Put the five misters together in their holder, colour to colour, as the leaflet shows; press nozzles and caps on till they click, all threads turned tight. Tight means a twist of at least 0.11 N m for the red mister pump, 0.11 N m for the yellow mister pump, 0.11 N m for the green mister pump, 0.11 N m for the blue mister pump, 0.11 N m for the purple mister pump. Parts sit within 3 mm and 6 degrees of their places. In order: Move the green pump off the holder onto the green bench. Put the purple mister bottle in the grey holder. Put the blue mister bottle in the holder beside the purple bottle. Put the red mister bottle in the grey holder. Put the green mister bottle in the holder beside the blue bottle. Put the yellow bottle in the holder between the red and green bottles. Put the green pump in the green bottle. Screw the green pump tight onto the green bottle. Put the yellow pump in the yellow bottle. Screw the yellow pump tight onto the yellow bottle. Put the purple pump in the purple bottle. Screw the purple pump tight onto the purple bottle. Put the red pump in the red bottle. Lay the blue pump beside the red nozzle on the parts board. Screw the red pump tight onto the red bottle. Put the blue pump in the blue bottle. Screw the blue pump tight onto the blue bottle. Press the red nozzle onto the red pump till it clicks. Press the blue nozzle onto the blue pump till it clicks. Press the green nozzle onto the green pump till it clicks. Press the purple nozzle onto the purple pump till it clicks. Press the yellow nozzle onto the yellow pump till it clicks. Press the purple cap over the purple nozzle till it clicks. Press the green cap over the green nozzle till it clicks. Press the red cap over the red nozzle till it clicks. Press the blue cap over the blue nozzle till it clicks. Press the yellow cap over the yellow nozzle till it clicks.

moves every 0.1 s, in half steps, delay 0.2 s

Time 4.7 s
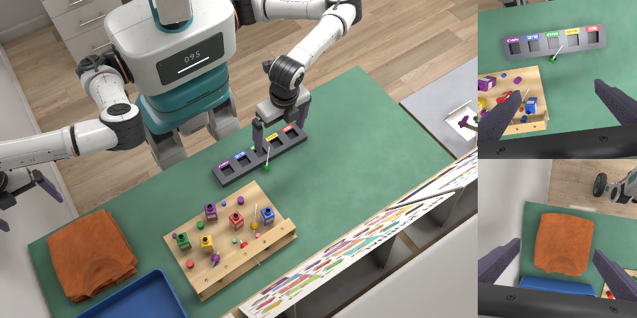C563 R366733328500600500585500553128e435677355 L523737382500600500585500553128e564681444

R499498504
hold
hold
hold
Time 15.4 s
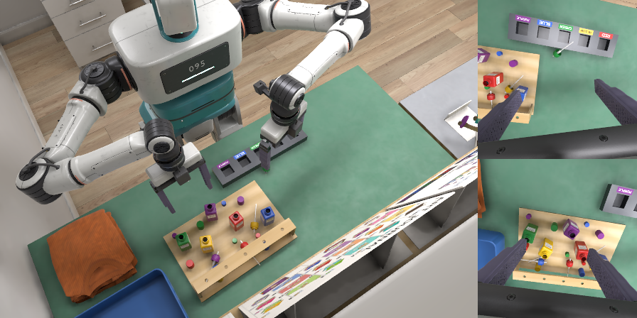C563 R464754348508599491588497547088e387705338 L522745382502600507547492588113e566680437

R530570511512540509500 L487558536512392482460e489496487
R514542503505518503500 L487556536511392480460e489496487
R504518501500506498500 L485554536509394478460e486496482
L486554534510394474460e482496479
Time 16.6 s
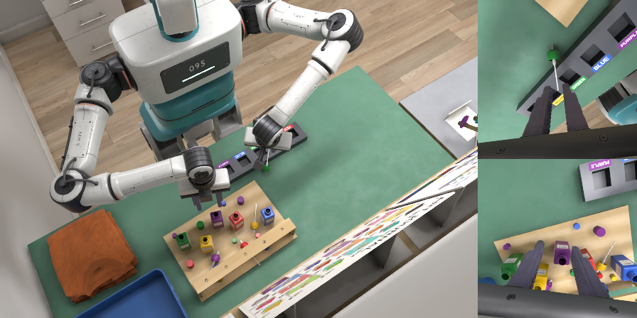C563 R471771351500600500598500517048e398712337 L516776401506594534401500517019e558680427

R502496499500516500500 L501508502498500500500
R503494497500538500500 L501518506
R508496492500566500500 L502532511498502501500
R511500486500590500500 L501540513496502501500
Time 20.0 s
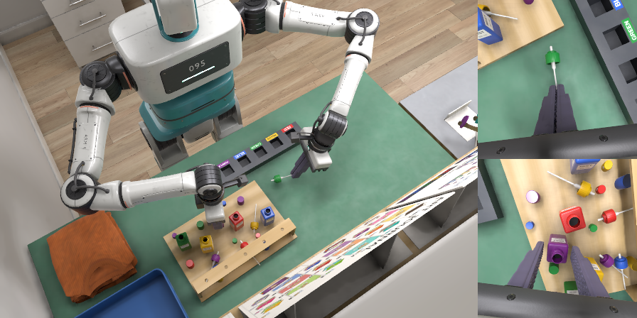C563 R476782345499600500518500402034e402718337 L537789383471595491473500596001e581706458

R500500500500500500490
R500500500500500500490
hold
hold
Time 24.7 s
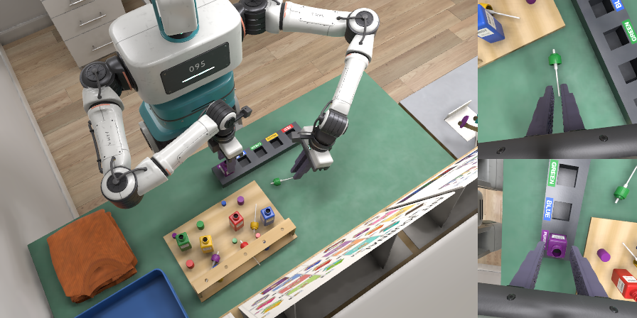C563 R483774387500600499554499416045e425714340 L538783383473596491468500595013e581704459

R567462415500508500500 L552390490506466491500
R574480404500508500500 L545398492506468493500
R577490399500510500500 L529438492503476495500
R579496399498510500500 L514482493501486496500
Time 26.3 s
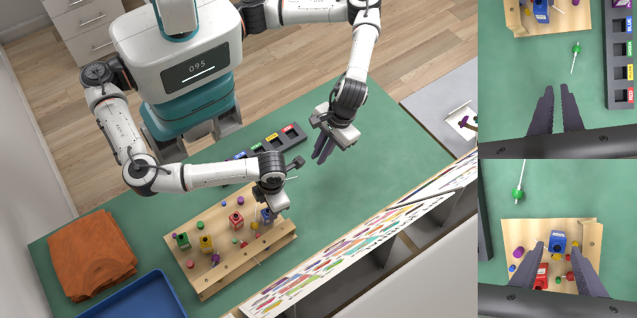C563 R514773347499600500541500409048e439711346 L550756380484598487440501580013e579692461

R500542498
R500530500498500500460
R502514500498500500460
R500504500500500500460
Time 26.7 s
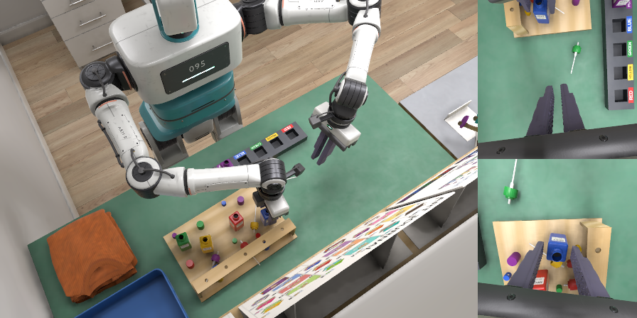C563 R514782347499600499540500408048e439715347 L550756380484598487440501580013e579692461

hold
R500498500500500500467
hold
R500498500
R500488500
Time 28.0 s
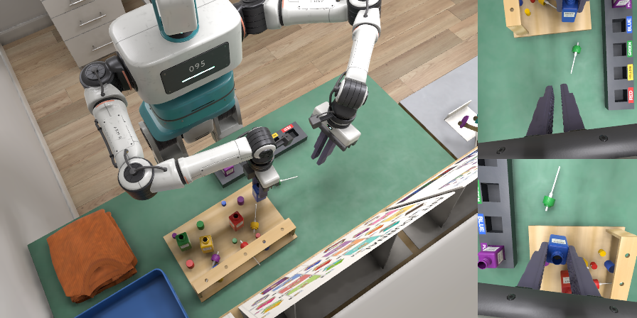C563 R506773370500600498546498411032e436712345 L550756380484598487440501580013e579692461

R461490606502490500500 L480484489
R475506570 L448484469
R489520530 L416488447e473476430
R496518509502498500500 L398498437
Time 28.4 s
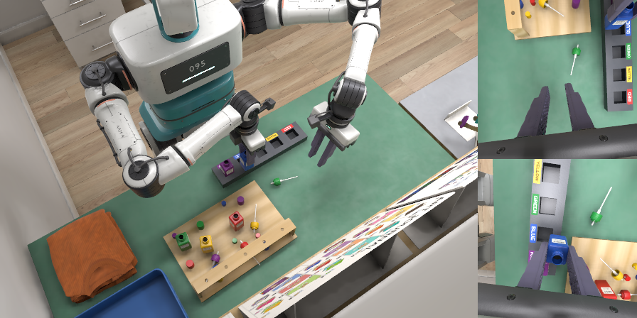C563 R497771394500600499553499415032e440712347 L547754378484598487440501580048e578690457

L392506434500498500500
L392512436
L394518436
L394526436e434500415
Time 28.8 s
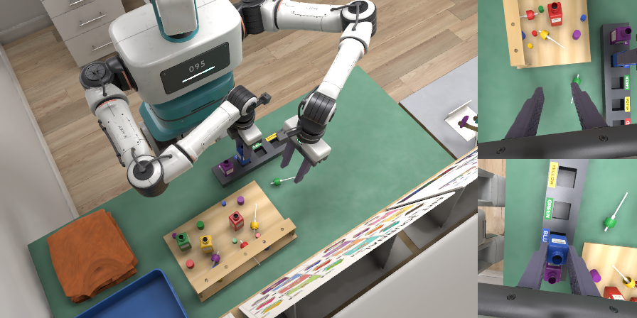C563 R496774396500600499553500415032e440714347 L524754364484598488440500580048e568687436

L395536438
L410552444
L429560454
L457550472
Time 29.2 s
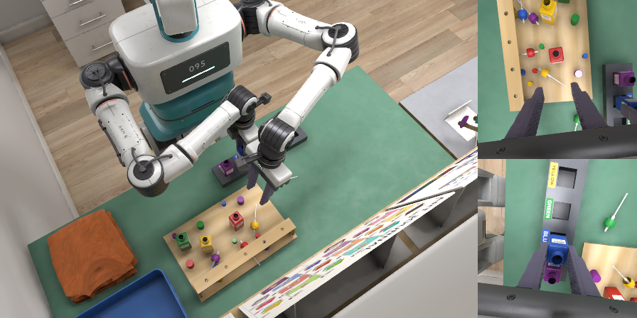C563 R496774396500600499553500415032e440714347 L500761350484598488440500580048e552689418

L484534488
L499516498
L500504498
hold
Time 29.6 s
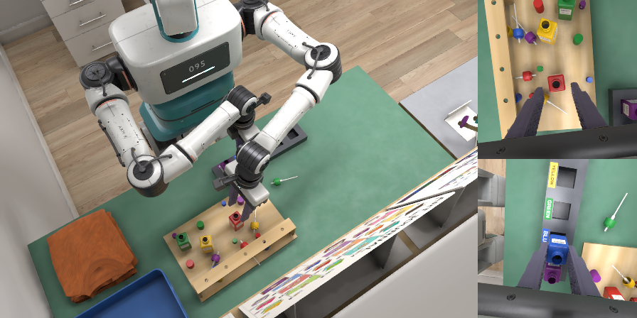C563 R496774396500600499553499415032e440714347 L492771345484598488440500580048e548694413

hold
R502508500 L500510500500498502500
R502516500 L497522497
R500520500502500500500 L494538492
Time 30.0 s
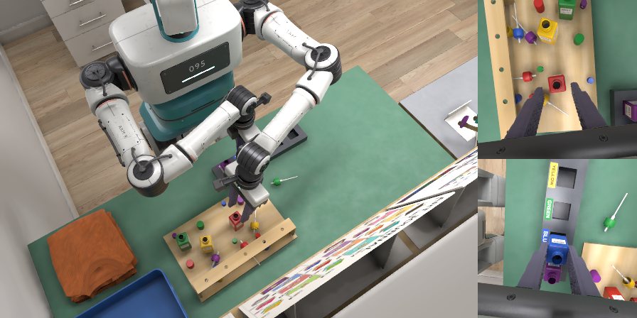C563 R497774396500600499553500415032e440714347 L492772345483598487439500579048e548694413

R500520500 L492546492502498500500
R500524500 L493540494
R500526500 L497528497
R500522500 L499514498
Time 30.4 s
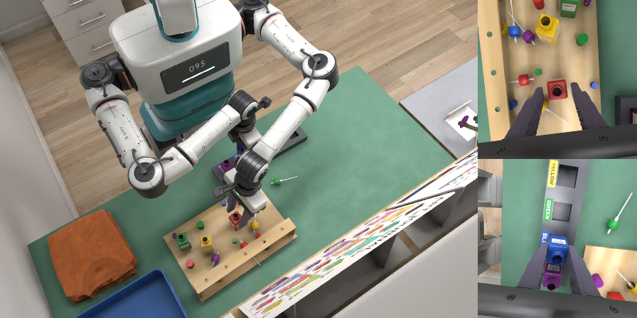C563 R497779396500600500553501415032e440717347 L491780343483598488438499579048e546699411

R500514500 L498504500
R500508500
hold
hold
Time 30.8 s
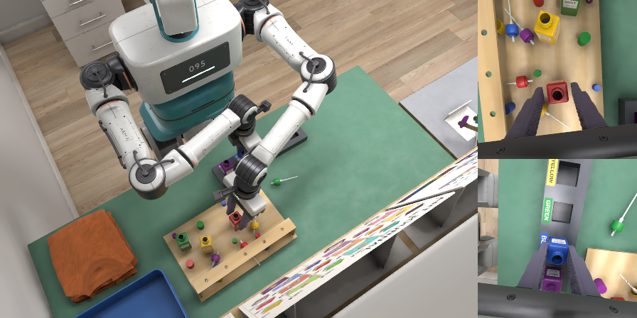C563 R497783396500600500553500415032e440719347 L490782343483598488438499579048e545700411

R500500500500500500512 L500500500500500500460
L500500500500500500460
L500500500500500500460
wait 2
L500500500500500500490
L500500500500500500490
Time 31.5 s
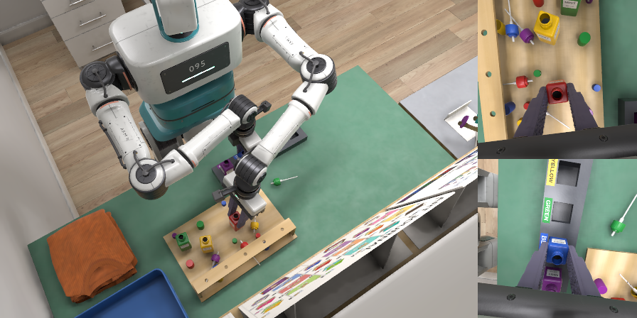C563 R497783396500600500553500415032e440719347 L490782343483598488438499579033e546700411

L500500500500500500490
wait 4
R500486500
R498472500
R495454497500504500500
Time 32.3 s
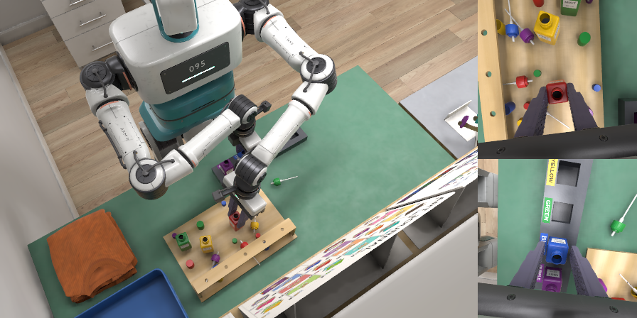C563 R497783396500600500553500415044e440718347 L490782343483598488438499579033e546700411

R485440486500512500500
R458442459500524502500
R429454434500534502500
R414462420500538500500
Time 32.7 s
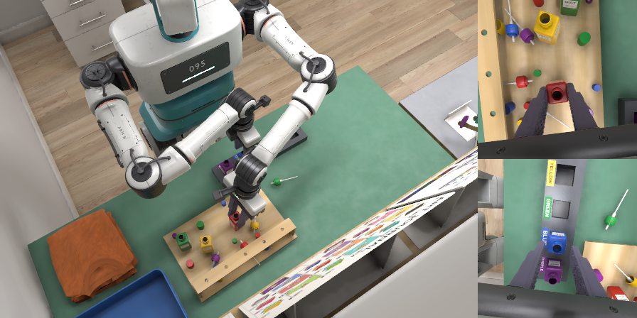C563 R494771394500600500548500412044e435712344 L490782343483598488438499579033e546700411

R409468415500542500500e376466467 Le500502500
R409468415500544502500e373460481
R411466415500544502500 Le498494500
R411464415500542502500
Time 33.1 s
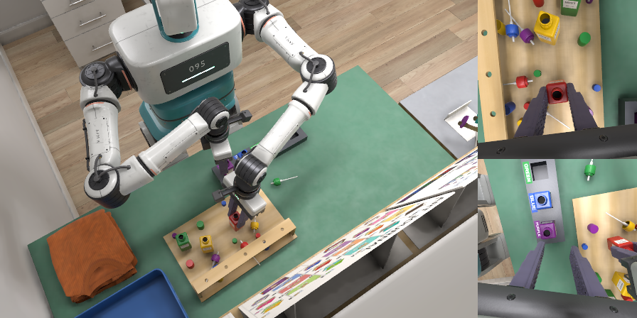C563 R475763376500600500518500402044e407706337 L490782343483598488438499579033e546701411

R411464415500542502500 L498498500
R411462417500542502500 L500490500
R412460418500542502500 L503476503500504500500
R414464418500540502500 L514458526500520498500
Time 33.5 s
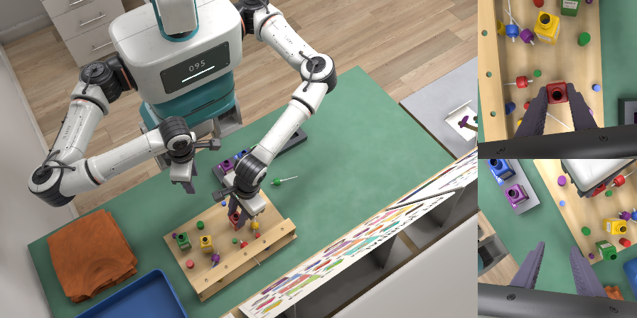C563 R455755358501600500485500401044e380703340 L490782343483598488438499579033e545699411

R421474426500536502500 L529444550501536496500
R446494450500526502500 L549452579501550494500
R473514473500516502500 L561470601502558492500
R492514490 L567484610503562495500
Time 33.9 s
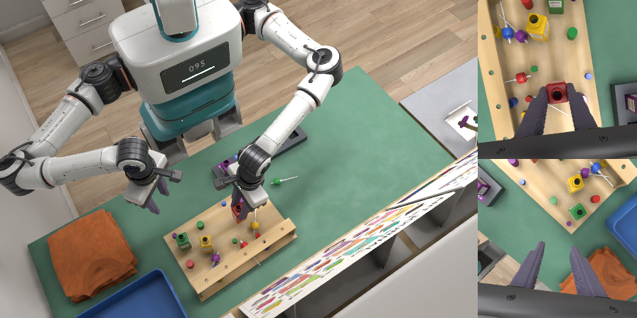C563 R437748341501600500458501409044e364703347 L495772351483598490455501589033e554693418

L566490612505566495500
L564492612505568497500e557496579
L566492612505568497500
L569494611504566499500
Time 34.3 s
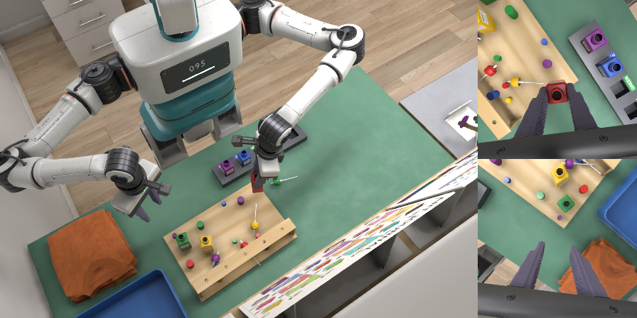C563 R435750339500600501454501411044e363704347 L509768375485599499502502600033e569692435

R500500500 L567496610506566499500
L566500612506566501500
L566504612505564503500e529514603
L562516605507560506500
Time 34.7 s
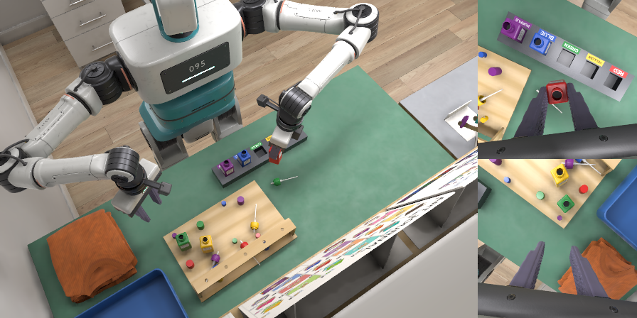C563 R435750339500600500454500411044e363704347 L524767399487599508550500586033e579695457

L550526592507552506500
L529530560505536503500
L512528527504520501500
L502516509
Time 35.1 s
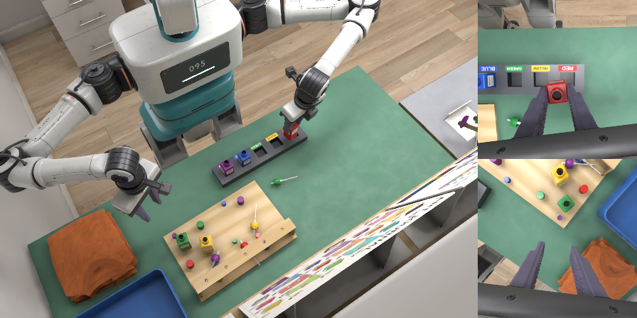C563 R435750339500600500454500411044e363704347 L536771420488598516581501558033e582700475

hold
R500500500 L500500500
hold
L500502500
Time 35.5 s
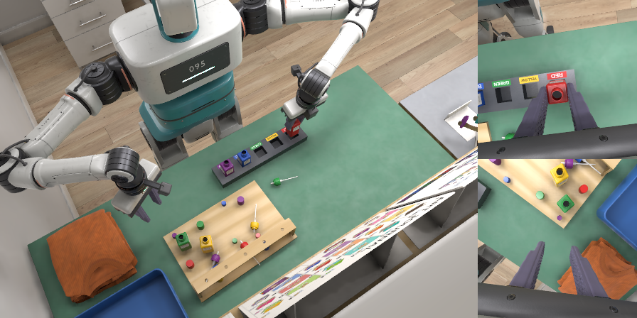C563 R435750339500600500454500411044e363704347 L537774422489598518584500554033e583701475

L502508499
L502516499
L500518500498500500500
L500520500
L500524500
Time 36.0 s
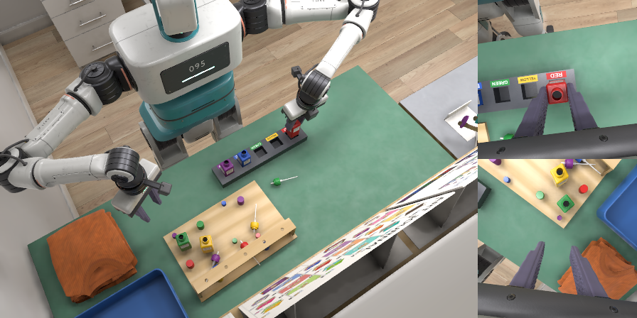C563 R435750339500600500454500411044e363704347 L537776422489598518584500554033e583702475

L500526498
L500522500
L500516500500500500512
L500508500
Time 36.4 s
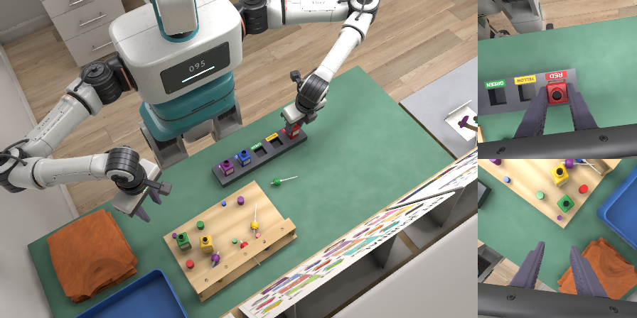C563 R435750339500600500454500411044e363704347 L537781422489598517584500554033e583704474

hold
hold
hold
L500500500
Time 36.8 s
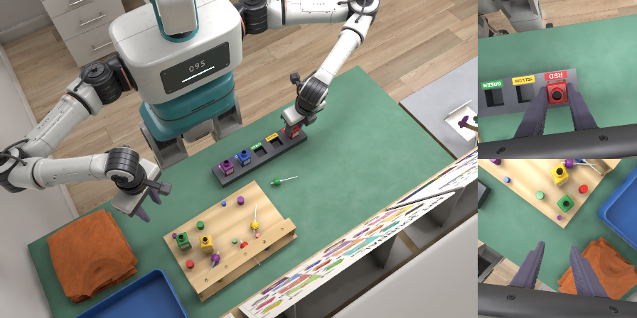C563 R435750339500600500454500411044e363704347 L537783422489598517584500554043e583704474

hold
hold
R507504496500510500503 L500492500
R517512488500522500500 L500482500
R539538474500542500500 L500466500
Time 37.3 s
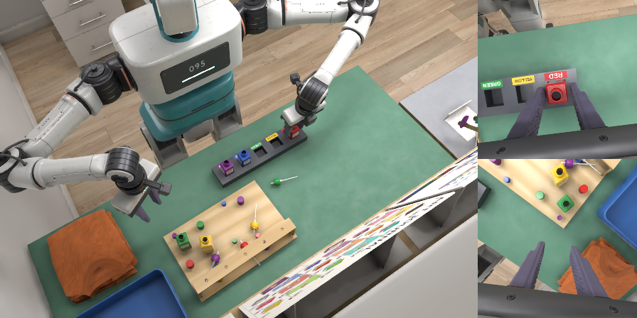C563 R435750339500600500453500412044e364704347 L537783422489598517584500554045e583704474

R558564462500564502500 L499450496500496500500e498476501
R565574458500574502500e557516474 L488434473499484504500e495468485
R561570459498570500500 L476426445498472508500
R539554472496548499500 L464436418498462510500
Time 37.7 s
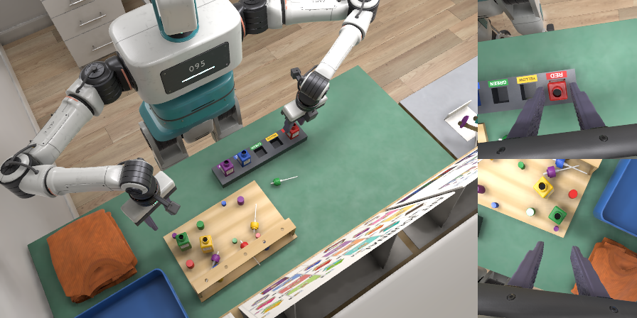C563 R445761333499600501423500436047e374707342 L536774421488598516583501556045e582700474

R515534489498524500500 L454450399499456512500
R502514499 L450460390499454514500
R500504500 L451466386501452515500e479482425
L451472384502450517500e474484426
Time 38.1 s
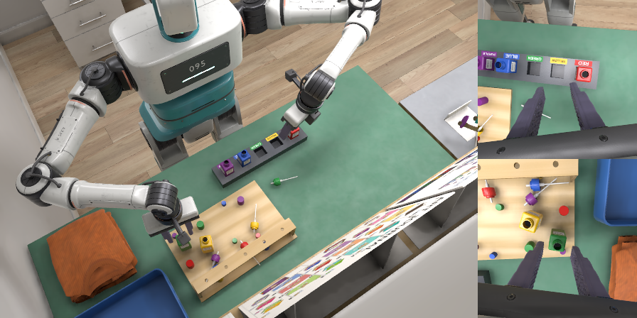C563 R452770328498600500407499462047e379710340 L528760402476597510562507578045e580695459

L452476382504450517500
L452482382504452519500
L454486382506454520500
L454490380508454520500
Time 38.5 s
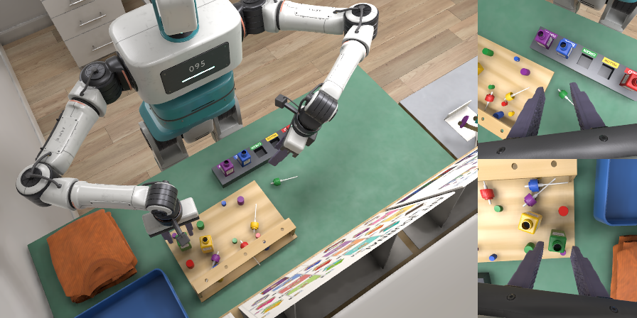C563 R452771328499600500407499462047e379710340 L517754376462592502527509596045e573693441

L451496384508456520500
L453512403508464518500e456514442
L460526427507472514500e463520454
L473526457502482509500e481520475
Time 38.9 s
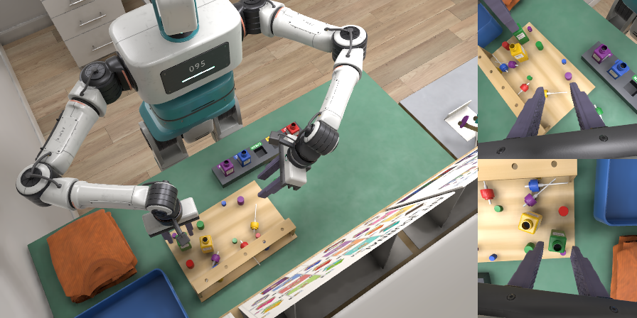C563 R452771328499600500407499462047e379710340 L506752351449586494494504600045e562696425

L486520482499490504500
L495510497
hold
L502502500500500500500
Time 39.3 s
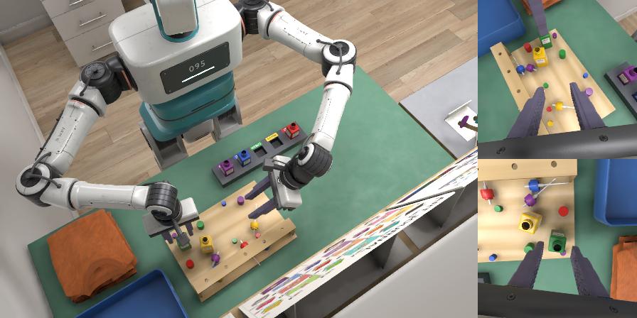C563 R452771328499600500408499462047e379710340 L500756343445583490482500598045e559699422

hold
hold
R500512500500502500500
R500524500
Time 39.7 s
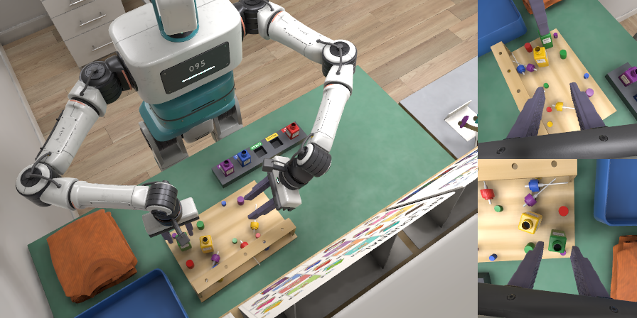C563 R452771328499600500408499462047e379710340 L500756343445583490482500598045e559699422

R500538500500502498500
R500546500
R500540500
R500528500498502500460
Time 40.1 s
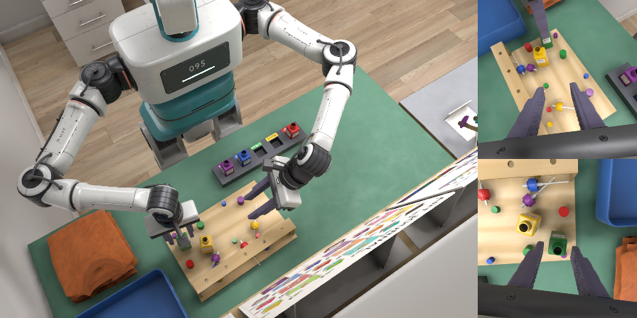C563 R452777328500600500407500463047e378713341 L500757343445583490482500598045e559699422

R500514500500502500460
R500504500500500500460
R500500500
R500500500500500500466
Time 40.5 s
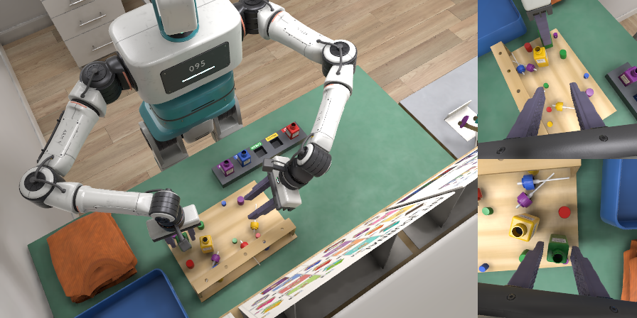C563 R452782328500600500407500464044e378715341 L500757343445583490482500598045e559699422

hold
R500498500
R500490500
R500478500
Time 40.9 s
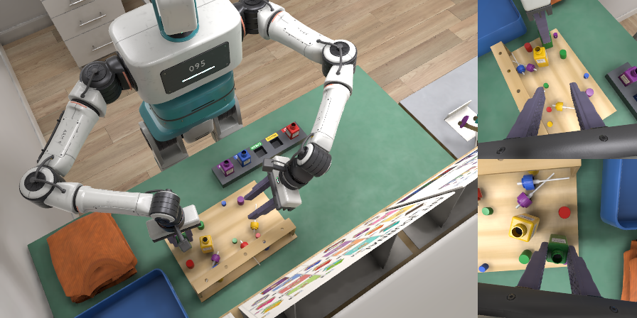C563 R452782328500600500407500464033e378715341 L500757343445583490482500598045e559699422

R504450507
R512424517500498500500
R530410538500496500500 L500500500
R546410560500494500500
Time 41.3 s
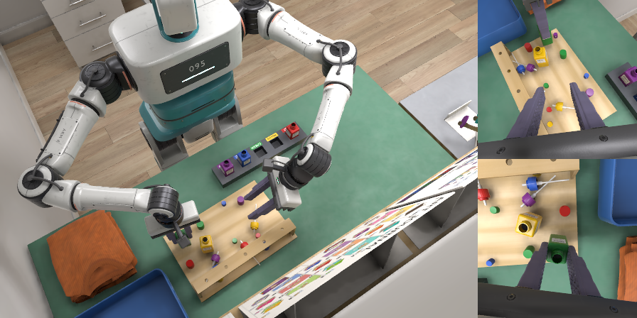C563 R453772330500600500407500464033e379711340 L500757343445583490482500598045e559699422

R558422577500494502500e565458486
R566438587502494500500e576460489
R571454593502494500500
R574466597502494500500e588458500
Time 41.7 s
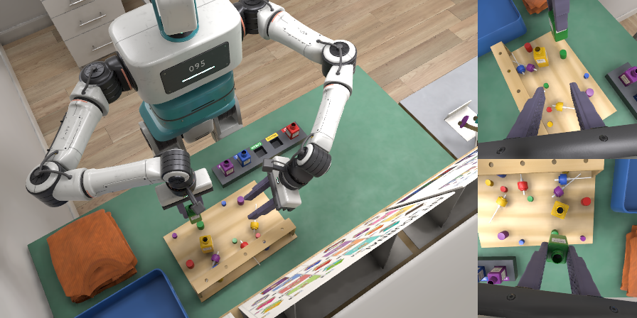C563 R465754346500600499409500460033e392702338 L500757343445583490482500598045e559699422

R575478600502492500500e593454507
R577486602502492499500e597466515
R577498602500494498500
R577508600500494498500
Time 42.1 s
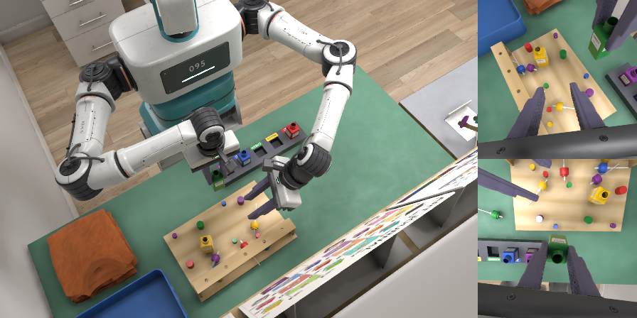C563 R482748368499600500411499454033e414694339 L500756343445583490482500598045e559699422

R576520598500494498500
R574532597502494499500
R569550590502494499500
R563568581500494498500
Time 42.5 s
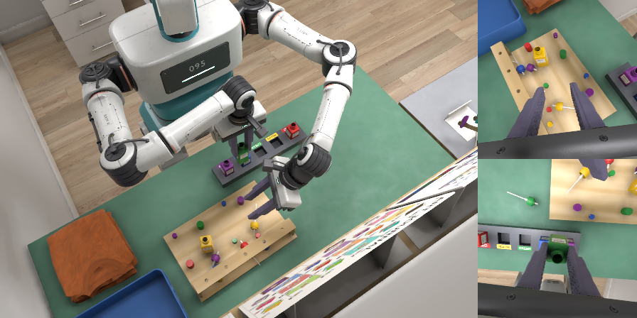C563 R499753390499600500413499450033e438693347 L500757343445583490482500598045e559699422

R547580560
R530582538501496496500
R514560518
R505534505
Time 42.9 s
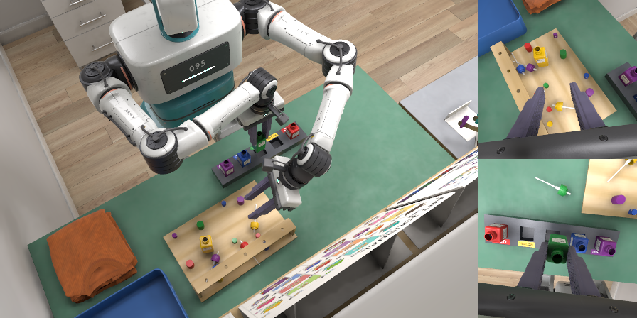C563 R509769404499600500415499447033e452700356 L501757343445583490482500598045e559699422

R500514500
R500504498
hold
hold
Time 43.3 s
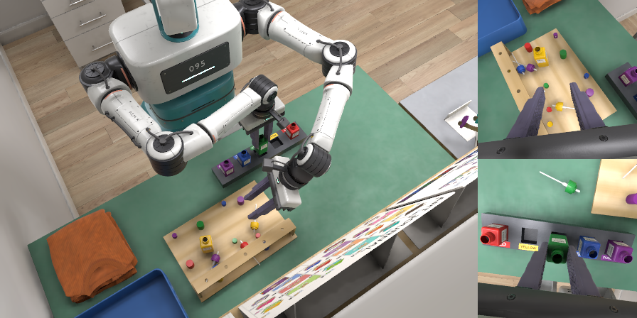C563 R510774405500600500415500447033e453702356 L500757343445583490482500598045e559699422

R499508498
R499516498
R498520500
R500520500
R500524500
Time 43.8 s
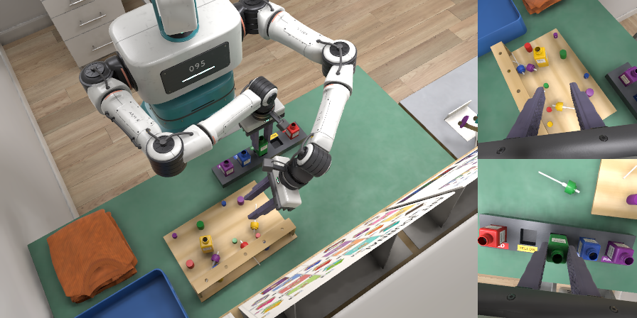C563 R510776404500600500415500447033e453704356 L500757343445583490482500598045e559699422

R500526500
R500522500
R500516500500500500512
hold
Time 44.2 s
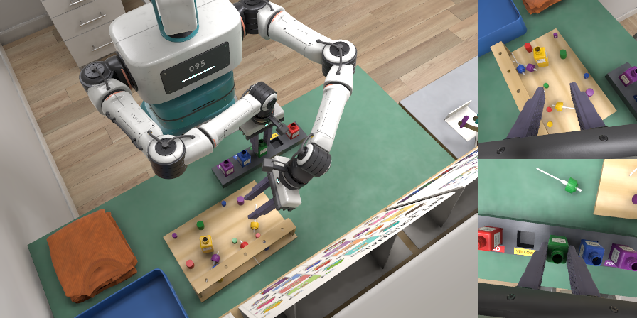C563 R510781405500600500415500447033e453707356 L500757343445583490482500598045e559699422

R500502500
hold
hold
hold
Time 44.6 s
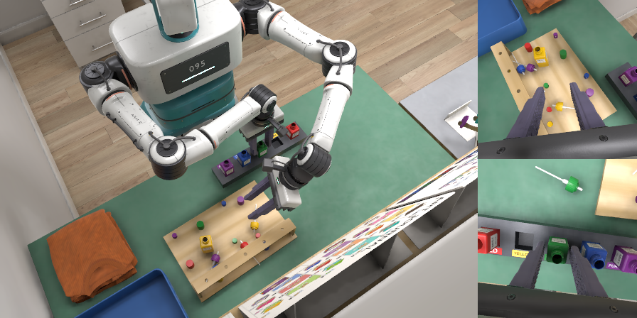C563 R510783405500600500415500447045e453707356 L500757343445583490482500598045e559699422

R500492500
R500482500
R500466500
R496452501 L498500500500500500503
R478434507 L489504493
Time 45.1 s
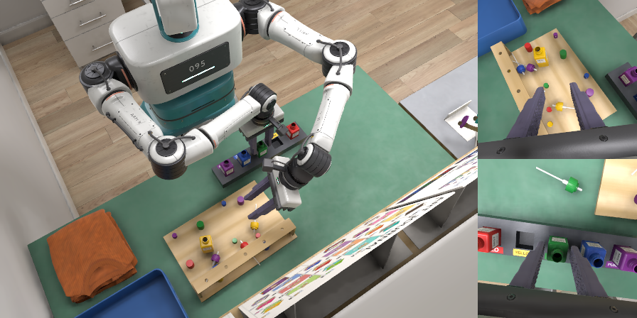C563 R510780405500600500415500447045e453705356 L500757343445583490482500598045e559699422

R453420516 L475510482
R433412521 L447528465
R425412523 L420546448
R429422522 L407552441
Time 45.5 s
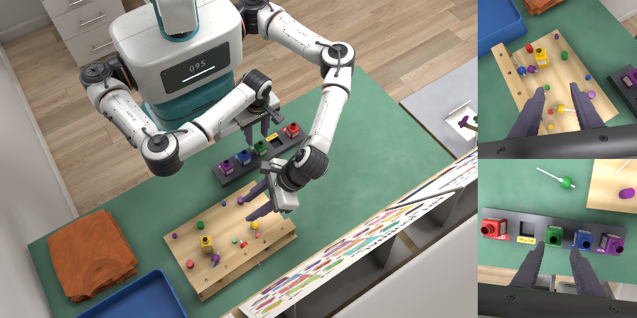C563 R505767406501600500415501447045e450699354 L498758341445583490482500598048e557700419

R442440519 L412550445
R466474513 L439542463498500500500
R486504505 L469530482
L489514493
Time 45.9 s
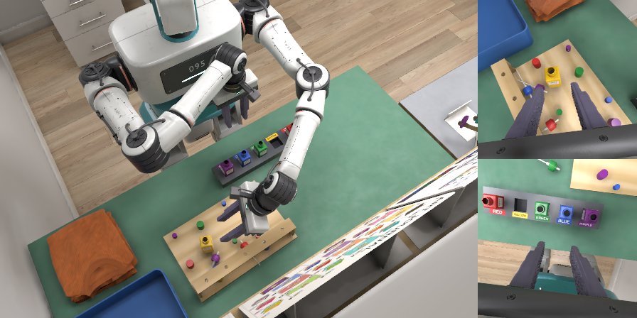C563 R489749412501600500415501447045e443688352 L477769328445583491482499598048e537708405

hold
R500502500500500502500
hold
L500502500
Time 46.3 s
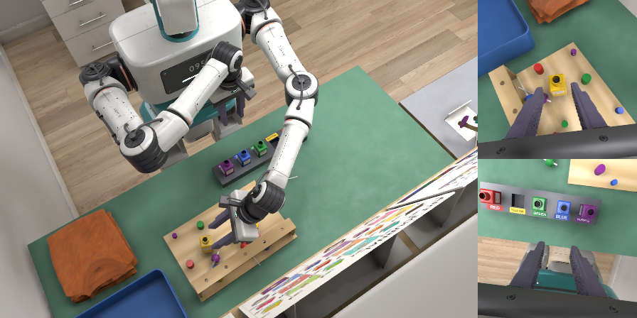C563 R488750412500600500415500447045e444689352 L475772327445583490482500598048e535709405

L494508499
L488518497500500502500
L479530495
L474538496
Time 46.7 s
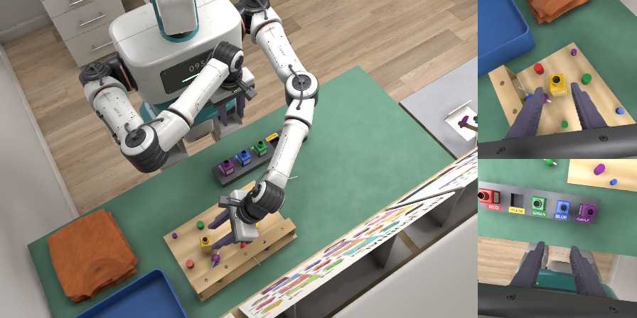C563 R488750412500600500415499447045e444689352 L474773327445583490482500598048e535710405

L476536496
L484524496500500500460
L492512498500500500460
L498502500500498500460
